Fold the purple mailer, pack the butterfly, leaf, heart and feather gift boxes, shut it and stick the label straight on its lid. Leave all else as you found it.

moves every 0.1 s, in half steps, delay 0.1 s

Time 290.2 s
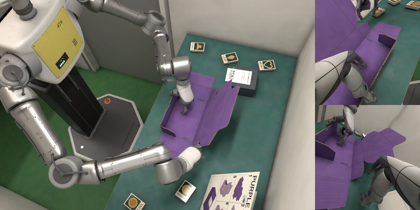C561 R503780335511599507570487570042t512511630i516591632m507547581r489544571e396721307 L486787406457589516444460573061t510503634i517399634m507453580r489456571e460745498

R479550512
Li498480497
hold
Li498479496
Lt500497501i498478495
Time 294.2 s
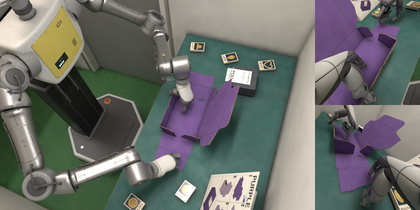C561 R477791333505599513588490546031t514518623i517582623m507547580r489543571e370728298 L486786406458590515443461573063t510503633i516395636m507453580r489456571e460745498

Rt499502502i500496499m500500499 Li500474488
R504502501t500500501i499500500m500500499 Li500475488
R510516503t500501500i500499500 L499522502508500507500i500477489
R517530507i500502500m500500501 Li500480490
R515524511i500501500m500500501 Li500485492
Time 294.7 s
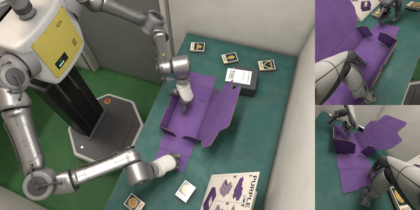C561 R479793333505599513588490546028t514519623i517580623m507547580r489543571e371730300 L486786406458590515443462573067t510503633i516387634m507453580r489456571e460745498

R512508516t500501499 L497522503i499489494
R506506514 Lt500498501i499492495
R503504509 Li500494495
R501496509 Li500496496
R501488509t501504500
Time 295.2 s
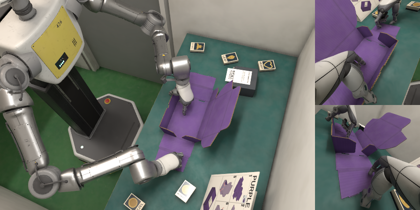C561 R481794335504599513588490547031t514517622i517581623m507547581r489543571e373731301 L486786406459590515443462573069t510505634i516386633m507453580r489456571e460745498

R500482506t501505500 Lt501495501i500498498
R499480502503500499500t501506500 Lt501494501i500499500
R495490494505500497500t501507500 Lt501493501i500501501
R494502486508500496500 Lt501493501i500503503
R495512488511502497500 Li500506504
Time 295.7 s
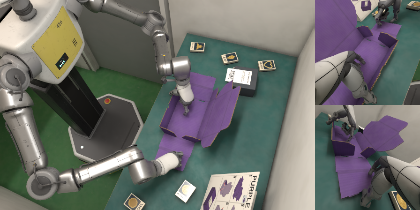C561 R480791335505599514588489547029t514519623i517581623m507547581r489543571e372729300 L487786406459590515443462572070t510505633i516385630m507453580r489456571e460745498

R499518496511502497500t500501499 Lt501494501i500508504
R504514508509500497500t500498500 Li500509504
R506502514508500496500t500497500 Li499510504
R503492516 Li499512503
R502482515 Li500512503
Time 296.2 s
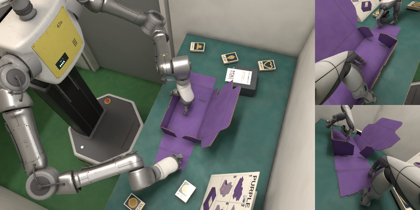C561 R480794334509597523587481545029t515519622i517581623m507547581r489543571e370731300 L487786406459590514443462573067t510503633i516387634m507453580r489456571e460745498

R505466518 Li500513503
R506452521t501505500 Li500515503
R507444530499500502500t501507499e511476491 Li500515503
R510440535t502509499 Li500516503
R508458528t502510499 Li500517503
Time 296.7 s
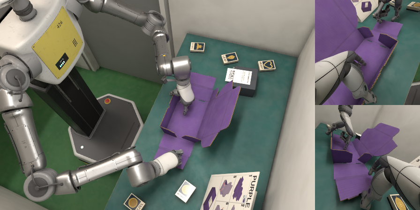C561 R482783338508597523587482545034t514514623i517581623m507547581r489543571e372726298 L487786405459590514443462573066t510504633i516389634m507453580r489456571e460745498

Rt502511499 Lt501493502i500518503
Rt501502500 Li500517502
Rt500498500
hold
R501498503498500499500t500498500
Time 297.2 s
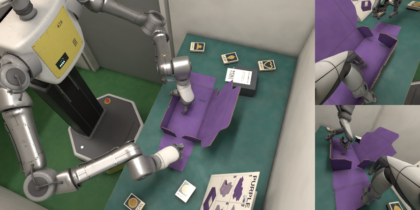C561 R482780341508597523587482545026t515523622i517581623m507547581r489543571e372726298 L487786406458590515443461572062t510505634i516401636m507453580r489456571e460745498

Lt501491502i500504501
R499506497497500501500 Li500503501
R490532472491500503500 Li500501500
R481558452484502505500 Li500499500
R485566462486502506500 Lt501491501i499498500
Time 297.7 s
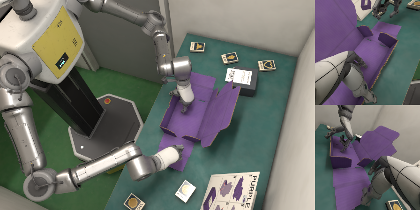C561 R481784336507598518588486546027t515521622i517581623m507547581r489543571e371726298 L487786406458589516443460572061t510504634i516402636m507453580r489456571e460745497

R494556486 Li499497500
R504538508496500501500 Li499496500
R507522517 Li500494499
R507508517 Li500493499
R504504514t500499501 Li500492498
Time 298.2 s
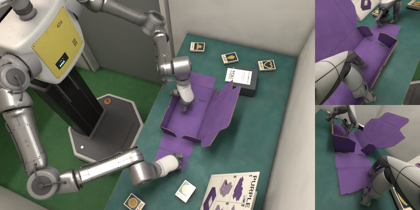C561 R480795334505599513588490546028t515520621i517581623m507547581r489543571e372730300 L487786406458589516443460572058t510502634i516401637m507453580r489456571e460745497

R503500511 Li500491498
R501496511t500501501 Lt501495501i500490498
R501488509t500503501 Li500488498
R500482506 Li500487497
R497482501503500499500t501504500 Li500486497
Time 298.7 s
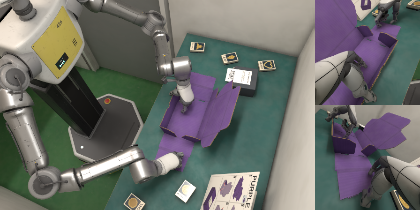C561 R481794335505599512588490546031t514517623i517581623m507547581r489543571e373730300 L487786406458589516443460572059t510502634i516401637m507453580r489456571e460745498

R495488494505500497500t501505500 Lt501495501i500485497
R495500488509502499500 Li500484497
R496510486509502497500 Li500483496
R500516492509500497500t500500499 Li500482495
R502516501509500497500t500498499 Lt501497501i500481494
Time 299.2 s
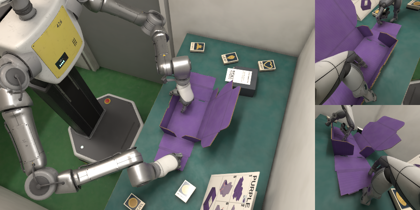C561 R480792334507598518588486545026t515522623i517581623m507547581r489543571e371729299 L486786406458589516443460572058t510501634i516401638m507453580r489456571e460745498

R505508510509500497500 Lt500497500i499480493
R506498514507500498500 Li499479492
R505488512 Lt501498500i500478491
R505476512
R506464514 Li500481491
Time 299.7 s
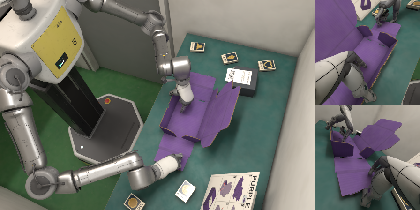C561 R480793335509597524588481544030t514518622i517581623m507547581r489543571e371731300 L486786406458589516443460572058t510501634i516401638m507453580r489456571e460745498

R507454519497500501500t500503501 Lt500498500
R507444523 Lt500498501i500481495
R509446524 Li500482497
R505466516t500502500
Lt501496501i500482498
